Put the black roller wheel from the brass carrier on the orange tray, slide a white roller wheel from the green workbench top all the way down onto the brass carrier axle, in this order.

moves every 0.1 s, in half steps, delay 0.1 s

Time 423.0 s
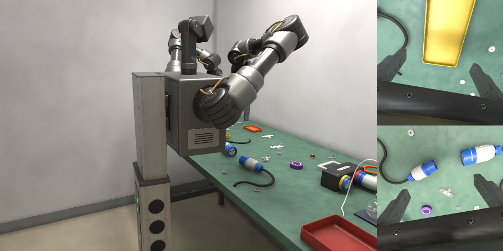C515 R558569553500600500469500595110e588481501 L537584649500600500469500595110e484481658

hold
B499500503
B498500510
B496500520
B493500531
L496500501 B491500541
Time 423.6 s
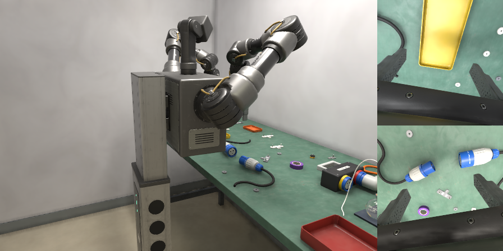C515 R554569556500600500464500593110e587481506 L528584651500600500464500593110e475481657

B489500549
B488499557
R498500500 L498498500 B486499564
L496498499 B485499569
B484499574
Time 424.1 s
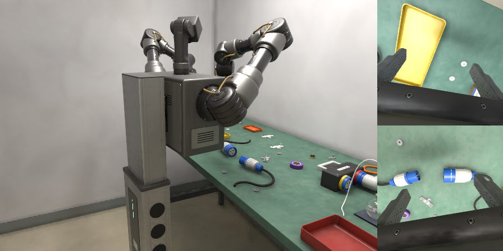C515 R539569566500600500447500585110e582481520 L495584654500600500447500585110e447481650

B483499577
B482499580
B482499581
B482499581
B482499580
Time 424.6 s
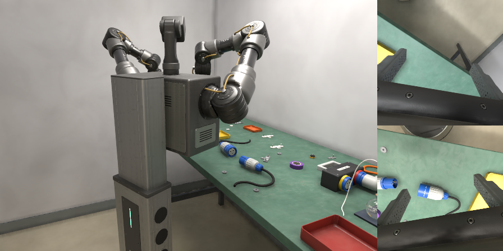C515 R514569574500600500424500566110e568481543 L446584646500600500424500566110e401481629

B483499577
B485499571
B486499565
L504500501 B487499559
B488499551
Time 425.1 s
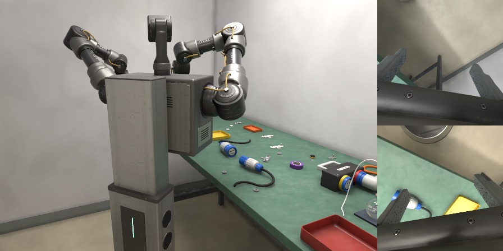C515 R487569575500600500409500541110e546481563 L402584624500600500409500541110e360481590

B490499542
B493499534
L504500501 B495499523
B497500513
R506500501 L505500503
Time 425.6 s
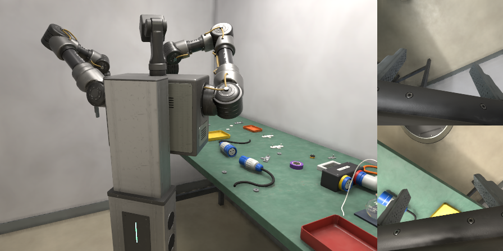C515 R477569573500600500405500531110e538481567 L387584612500600500405500531110e350481575

hold
R502500500
hold
hold
hold
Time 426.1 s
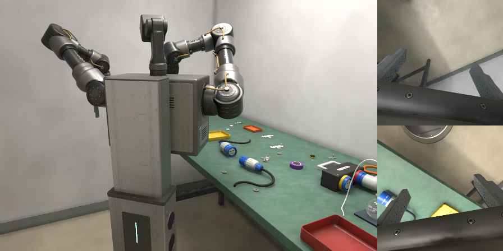C515 R477569573500600500405500530110e537481568 L387584613500600500405500530110e350481575

hold
hold
R513502499500504500500
R529506499500510498495
R558510498501520496500
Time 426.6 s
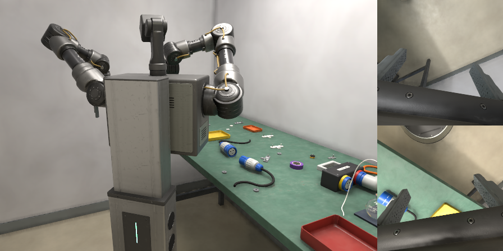C515 R479569573500600500405500532110e538482568 L387584613500600500405500530110e350481575

R585516496501526496496
R604518497501532496500
R612520497501536494496
R614522495501538494500
R614522495501538494495
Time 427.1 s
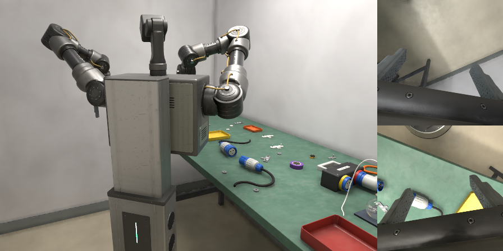C515 R502574573504600501417503555097e555484567 L387584613500600500405500530110e350481575

R616520496499538494500e585500463
R614520495499538494496e577488453
R614520495501538494500e578496451
R615520493501538494496
R616522496502538492500e575510453
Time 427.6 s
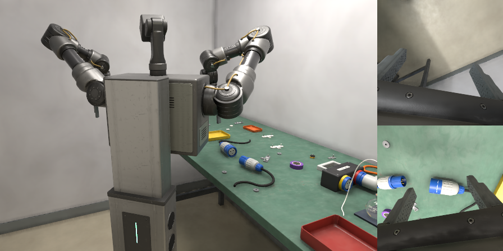C515 R531579571509600499440506580084e577485558 L387584612500600500405500530110e350481575

R616522496500538492496e564502448
R614520497501538494500e565510446
R613518495501538494496e569522447
R615520493502538492500e568530449
R614522495502536492495e561532451
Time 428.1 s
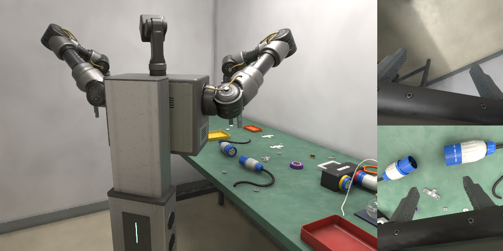C515 R560585570513599496470507595076e596489545 L387584612500600500405500530110e350481575

R614522495501536494500e550522448
R614522495501538494496e540512448
R612520497502538492500e536516453
R612518497502538492496e537526458
R614520495502538492500e536530462
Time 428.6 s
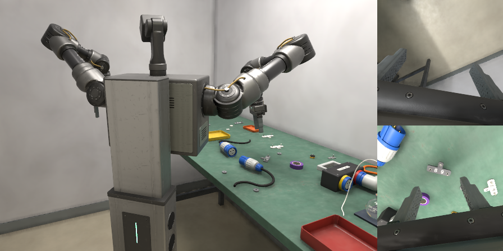C515 R588590569516598492502507600063e609495532 L387584612500600500405500530110e350481575

R616522496502538492496e531530464
R616522498502536492500e526528471
R614520497502538492496
R614518497502538492500
R612520497501538494495
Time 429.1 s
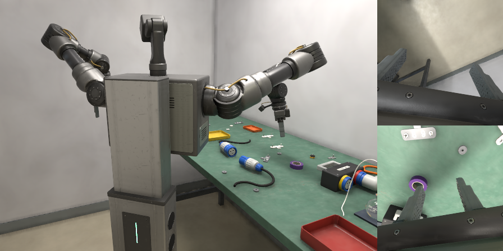C515 R620596567518598487538505592055e618504522 L387584612500600500405500530110e350481575

R616522498501538494500
R614520497502536492496
R610522496502536492500
R606524497502536492500
R588532501502530492500
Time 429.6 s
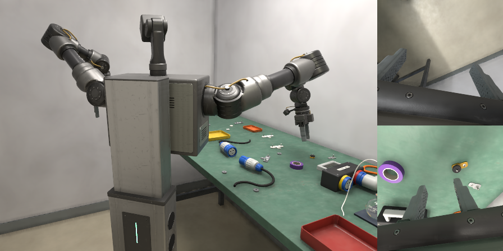C515 R645601566517597482564503577046e620510523 L387584612500600500405500530110e350481575

R567540502501522494500
R541542502501512496500
R520534503500504498497
R505518505502500499497
R499506504502500499497
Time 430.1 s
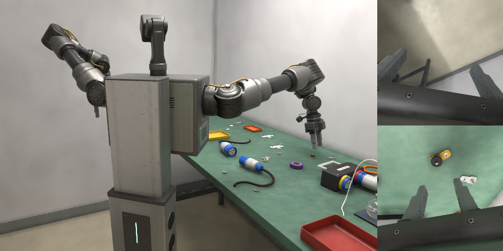C515 R658611565517597480574501567046e620519530 L388584613500600500405500530110e350481575

hold
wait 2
R500500500
hold
hold
R498508501e503514505
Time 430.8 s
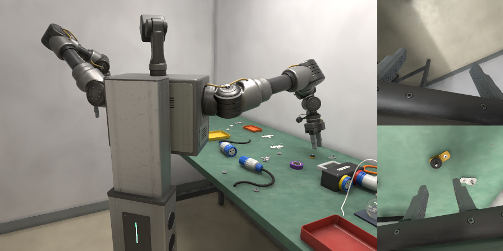C515 R658611566518597481574500567043e620519529 L387584612500600500405500530110e350481575

R495518505500500500494e503520505
R492532508e501528511
R489542510500500500493
R490542508
R495534505
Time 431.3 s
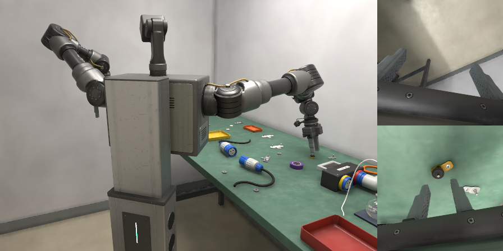C515 R656619568517597481574500567036e620525531 L387584613500600500405500530110e350481575

R497524503500500500500e501522506
R500520500e501520504
R500512498e502514500
hold
hold
